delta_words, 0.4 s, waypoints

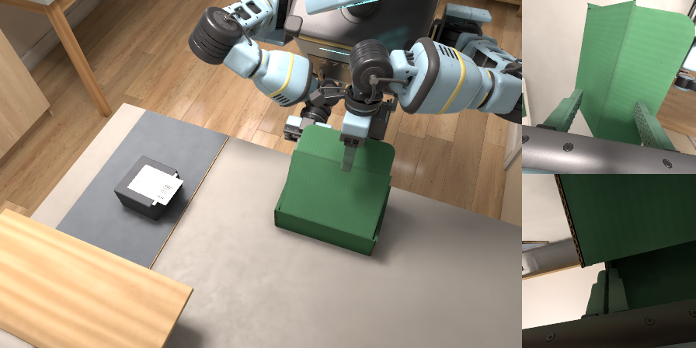R 45 829 583, -36 20 -91, 93 -2 -37, 2. L 155 715 535, -5 99 -16, 33 17 93, 71. Base. Camera 941, -4 83 56, 100 5 0

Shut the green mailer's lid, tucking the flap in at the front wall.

R left 1 up 2 near 1 tipaway 0 close 2 L left 1 down 45 near 2 tipaway 0 close 11 B500500500
